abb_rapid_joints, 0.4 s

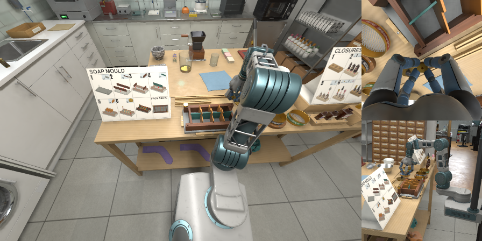R joints -4 15 3 104 1 62 -35, 600 -63 107, 19 -4 -98, 91 40 15, 19, tips 0 -18 156, 20 0 157, 0 20 157, -18 0 157. Torso joints 522. Base. Camera 13 174 605, 59 9 -80, 15 -99 0
MoveAbsJ [-4.1,14.7,2.6,104.5,1.2,61.9,-34.8], vmax, fine, tool0;
g_MoveTo 19.4;
Set_thumb [0.0,-18.3,155.9];
Set_index [20.1,0.0,156.8];
Set_middle [0.0,20.1,156.9];
Set_ring [-18.3,0.0,156.5];
Set_torso [521.7];
Set_base [0.0,0.0,0.0];

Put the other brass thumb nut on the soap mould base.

MoveAbsJ [-0.5,11.4,-9.7,115.7,1.6,59.2,-67.9], vmax, fine, tool0;
g_MoveTo 4.8;
Set_thumb [0.0,0.9,144.7];
Set_index [-11.3,0.0,135.9];
Set_middle [0.0,-11.5,136.0];
Set_ring [12.0,0.0,136.0];
